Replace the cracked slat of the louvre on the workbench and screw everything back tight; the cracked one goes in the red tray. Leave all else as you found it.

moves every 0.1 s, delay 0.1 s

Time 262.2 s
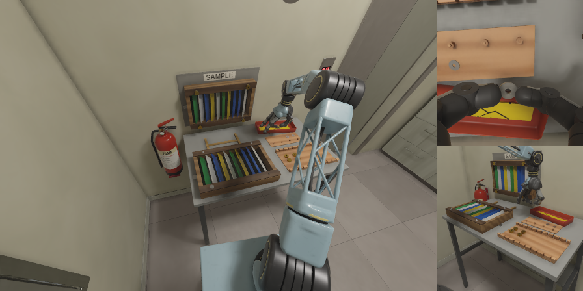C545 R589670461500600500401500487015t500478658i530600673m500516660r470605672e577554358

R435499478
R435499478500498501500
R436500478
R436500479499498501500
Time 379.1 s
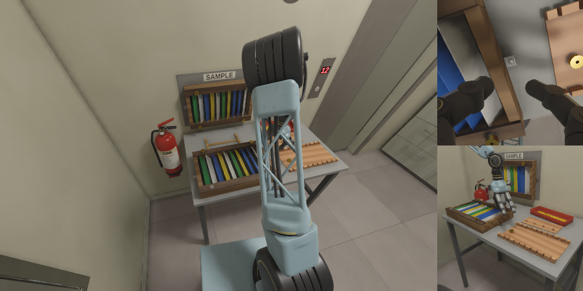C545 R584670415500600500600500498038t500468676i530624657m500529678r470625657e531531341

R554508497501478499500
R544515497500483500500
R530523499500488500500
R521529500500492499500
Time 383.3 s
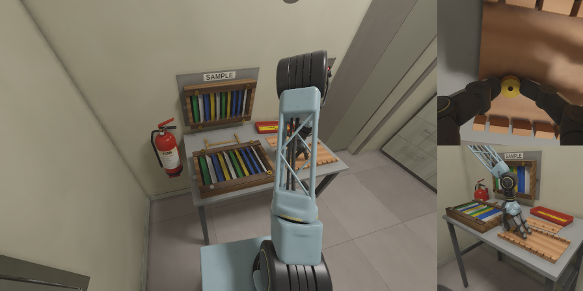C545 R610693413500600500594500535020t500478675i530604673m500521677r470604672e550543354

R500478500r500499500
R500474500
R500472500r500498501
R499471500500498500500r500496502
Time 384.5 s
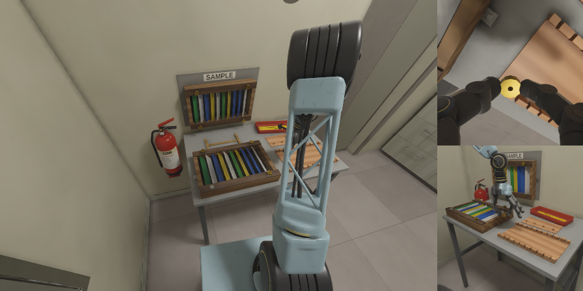C545 R593670406500600501552499585020t500478675i530608670m500521677r470597676e546524331

R452499477499444500500
R452499477499444500500
R452499478499444500500
R452500478500444501500
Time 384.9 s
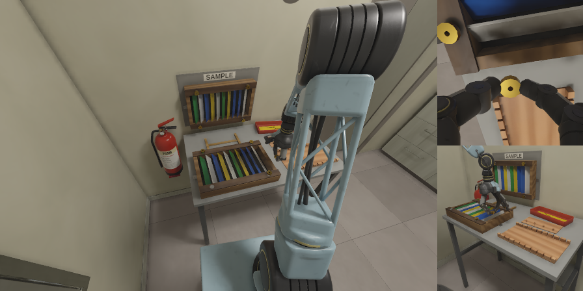C545 R574670397501600500477500597020t500478675i530608670m500521677r470597676e545517320

R452500478500443501500
R452500477499444500500
R452500478499444500500
R452500479499444500500e494494483
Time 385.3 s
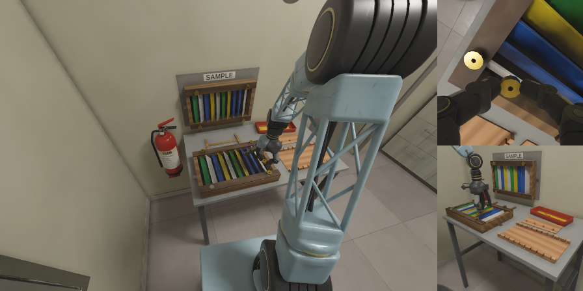C545 R555670388501600500415501552020t500478675i530608670m500521677r470597676e544514311

R453500478500444501500e494494484
R452499478500444501500
R453499478500444501500
R453500478499444500500
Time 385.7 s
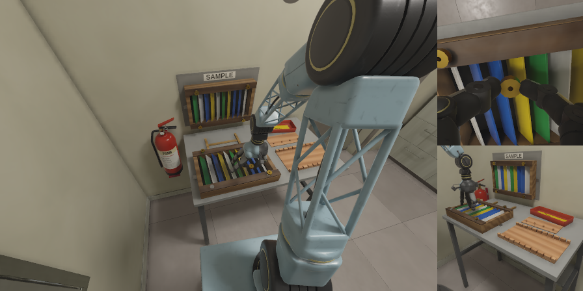C545 R536670380500600501403501476020t500478675i530608670m500521677r470597676e542511305

R453500477499444500500
R452500478500444501500
R453500478500444501500
R452500478500444501500
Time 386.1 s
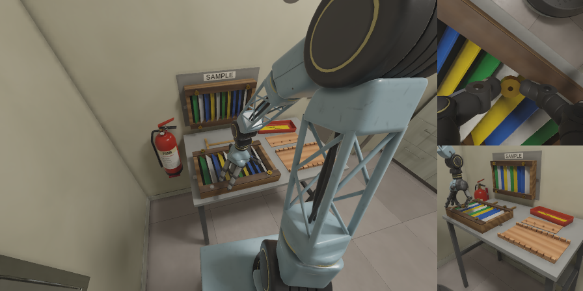C545 R517670371500600500448500415020t500478675i530608670m500521677r470597676e540510302

R452500478499443500500
R453501478499445500500
R455502479499447501500
R461504481500454501500
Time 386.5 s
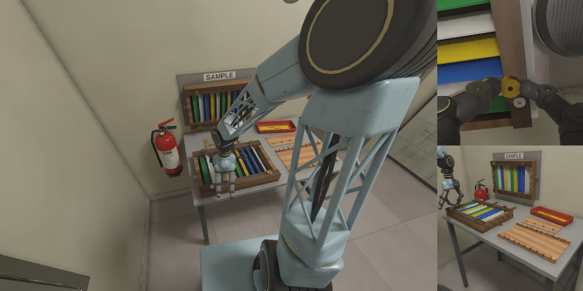C545 R498670362501600500523500403020t500478675i530608670m500521677r470597676e538511303

R468506485500462501500e503505515
R478507489500473501500e507506518
R487507494499484501500e508506517
R494505497499493501500e505504511
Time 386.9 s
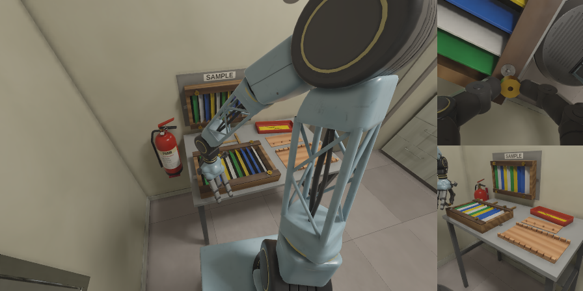C545 R486673357501600500567500426020t500478675i530608670m500521677r470597676e539513309

R497502499e503502505
Re502500501
hold
hold
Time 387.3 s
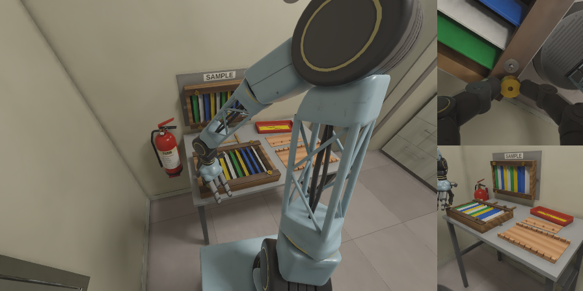C545 R485673356500600499569500427020t500478675i530608670m500521677r470597676e539513310

R502502502
R504503504e505503507
R506506506e508504511
R507507506501500500500e509505512
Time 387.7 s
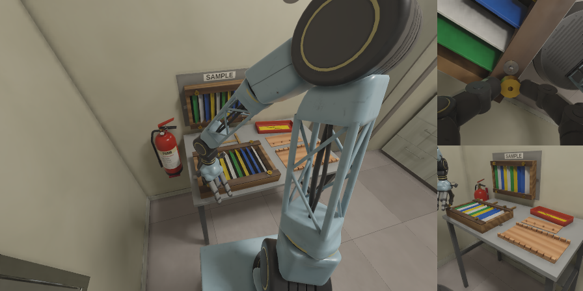C545 R486674358500600499569500427020t500478675i530608670m500521677r470597676e541514313

R505507504e507505511
R502505502e505504508
hold
hold
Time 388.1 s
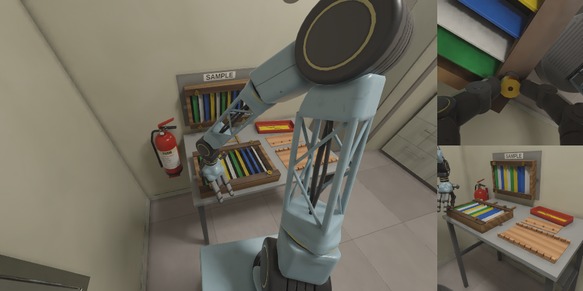C545 R487677359500600500569500427020t500478675i530608670m500521677r470597676e543516316

hold
R501501500
R501502500e505503506
R501503500e507504508
Re507504508
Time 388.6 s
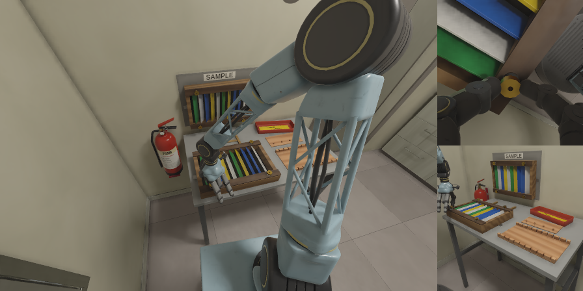C545 R488677359500600500569500427020t500478675i530608670m500521677r470597676e545517318

R500501501
hold
hold
R500501500500521500500
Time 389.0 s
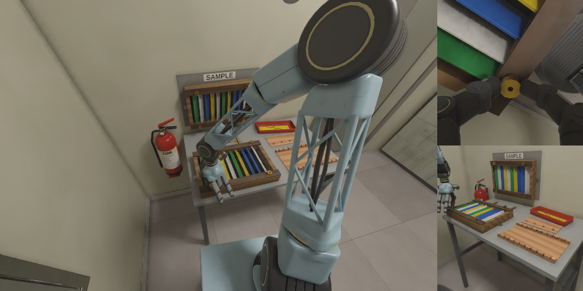C545 R488678359500600500569500427020t500478675i530608670m500521677r470597676e546517319

R501501500500542500500
R501501500500554500500
R501501500500554500500
R501501500500553500500
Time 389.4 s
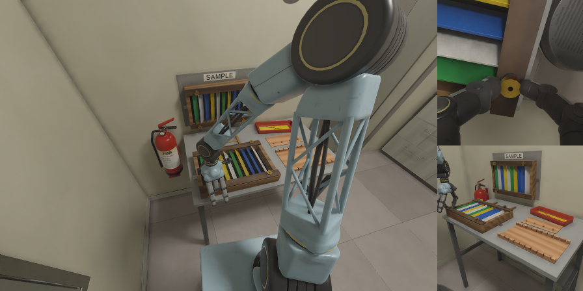C545 R488678359500600500521500402020t500478675i530608670m500521677r470597676e540515315

R501501500500553500500
R501501500500553500500
R501501500500553500500
R501501500500552500500
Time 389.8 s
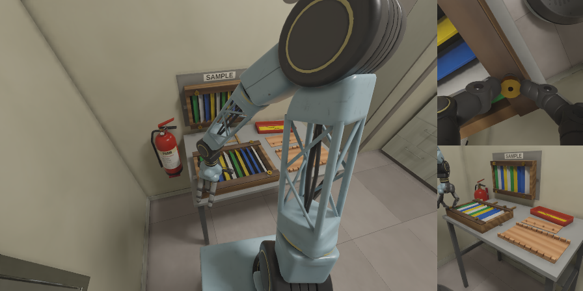C545 R488678359500600500450500413020t500478675i530608670m500521677r470597676e534514311

R501501500500552500500
R501499500500541500500
R501497500500522500500t500512496m500479492
R501497500
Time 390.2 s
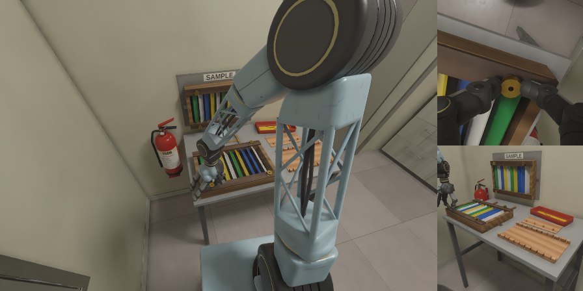C545 R488678359500600500408500460020t500478675i530608670m500521677r470597676e530513308

R501497500
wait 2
R501498500t500506498m500489496
R501499500t500500499m500499500
Rt500499500m500501500
R500499500
R494498498t500499500m500500499
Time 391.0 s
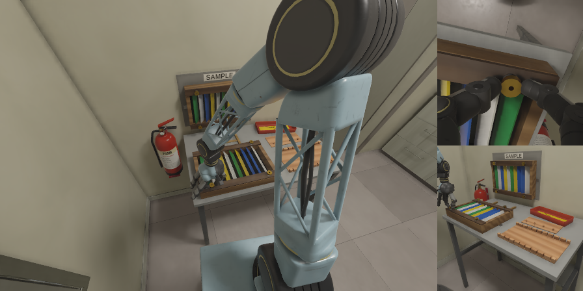C545 R488678359500600500408500460024t500477676i530608670m500524678r470597676e530513308

R489498495t500499500m500500499
R491498487t500495500i500501499m500504500r500502499
R494499479t500496499i500508494m500505501r500515492
R491500477i500507495r500520487
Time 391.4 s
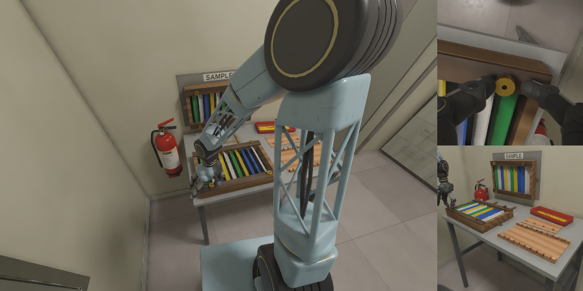C545 R486677355500600500408500460034t500467677i530607671m500525678r470597676e529512305

R485501482t500502498i500515489r500519487
R478501493t500503498r500511491
R476500503t500504498m500501500
R478500515t500505499i500505496
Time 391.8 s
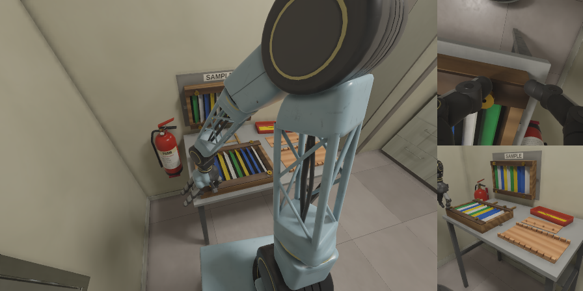C545 R480677350500600500408500461038t500467676i530619662m500528678r470613666e525512305

R485500524i500505496
R497500526i500504496r500506495
R507501524
R516501516t500498501i500503497
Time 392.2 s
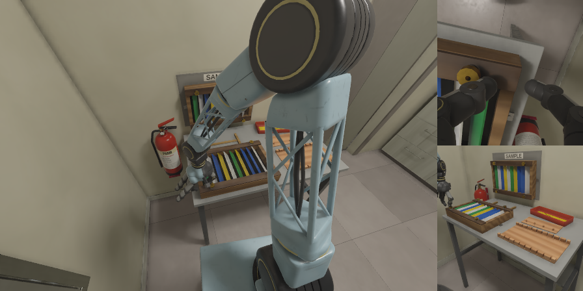C545 R475677358500600500408500460033t500473674i530622659m500528678r470615665e525515311

R521500508500500500500t500496502i500503497r500506495
R522500495
R520500485t500496502
R514501476t500497501i500503497r500505496
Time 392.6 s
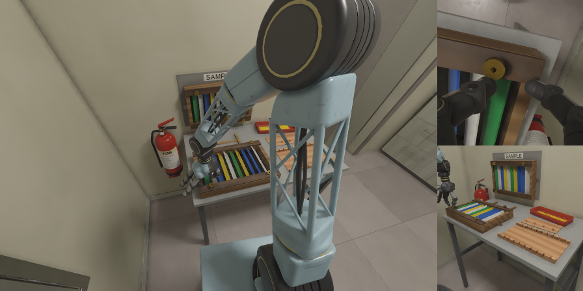C545 R483677360500600500408500460037t500469676i530621661m500528678r470618663e528513309

R504501473r500505496
R493502476t500502499i500503497r500505496
R485501482t500504499r500503497
R479500492t500505499i500503497
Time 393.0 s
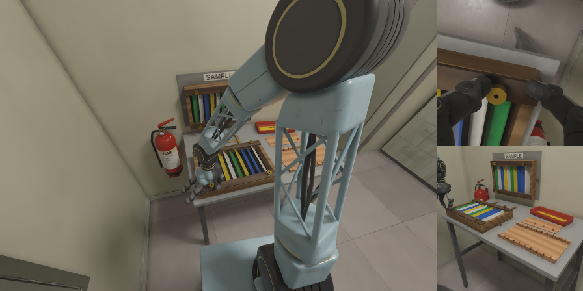C545 R484677351500600500408500460040t500465677i530619662m500528678r470623659e527512305

R476500503t500505499i500503497
R477500515t500506499i500506495r500501499
R484500524t500503499i500507494
R496500526
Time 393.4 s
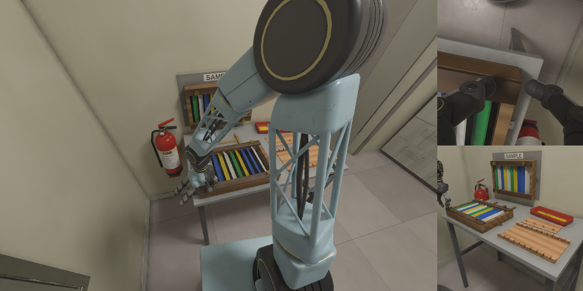C545 R476677353500600500408500461034t500472675i530620662m500528678r470624657e524514309

R507500523t500499500
R516501516t500498501
R520501507t500497501
R522500495t500496501
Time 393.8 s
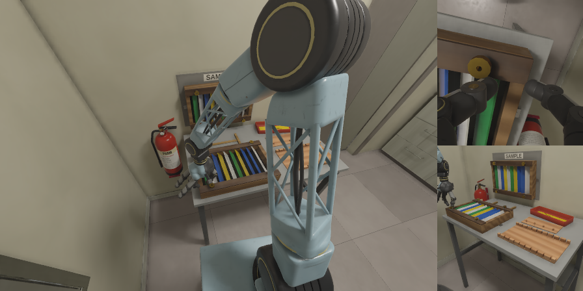C545 R479677361500600500408500460032t500473675i530625657m500528678r470624657e527515312

R520500485t500495501
R514501475t500496501
R505501473
R493501476
